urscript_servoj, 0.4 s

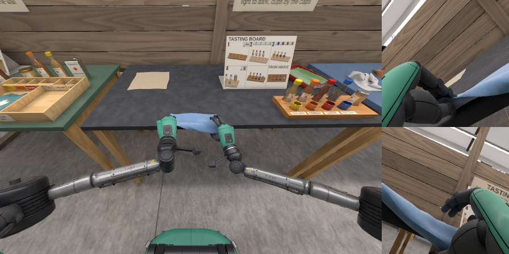R joints 46 46 -81 96 -77 -53 140, 580 -106 -6, 84 32 -44, 47 -1 88, 66, tips 15 6 125, 23 87 126, 6 87 126, -10 40 66, -22 39 60. L joints 49 37 -78 110 -40 -76 92, 566 86 28, 75 11 -65, -65 -4 -76, 0, tips 15 -38 126, 24 -51 126, 6 -50 125, -10 -43 56, -22 -42 51. Torso joints 219. Base. Head 0 38. Camera 153 0 448, 68 0 -73, 0 -100 0
servoj([0.8013, 0.8061, -1.4149, 1.6791, -1.3413, -0.9295, 2.4480]) # right
rq_move(80) # right
set_thumb([0.015, 0.006, 0.125]) # right
set_index([0.023, 0.087, 0.126]) # right
set_middle([0.006, 0.087, 0.126]) # right
set_ring([-0.010, 0.040, 0.066]) # right
set_little([-0.022, 0.039, 0.060]) # right
servoj([0.8584, 0.6500, -1.3643, 1.9155, -0.7065, -1.3335, 1.6104]) # left
rq_move(255) # left
set_thumb([0.015, -0.038, 0.126]) # left
set_index([0.024, -0.051, 0.126]) # left
set_middle([0.006, -0.050, 0.125]) # left
set_ring([-0.010, -0.043, 0.056]) # left
set_little([-0.022, -0.042, 0.051]) # left
set_torso([0.219])
set_base([0.000, 0.000, 0.0000])
set_head([0.0007, 0.6648])

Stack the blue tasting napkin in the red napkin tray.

servoj([0.8027, 0.8380, -1.3972, 1.7447, -1.3034, -0.9212, 2.3992]) # right
set_thumb([0.015, 0.007, 0.125]) # right
set_little([-0.021, 0.040, 0.059]) # right
servoj([0.8578, 0.6507, -1.3639, 1.9186, -0.7064, -1.3353, 1.6087]) # left
set_thumb([0.019, -0.075, 0.108]) # left
set_index([0.018, -0.032, 0.117]) # left
set_middle([0.004, -0.034, 0.116]) # left
set_ring([-0.010, -0.044, 0.055]) # left
set_little([-0.021, -0.042, 0.051]) # left
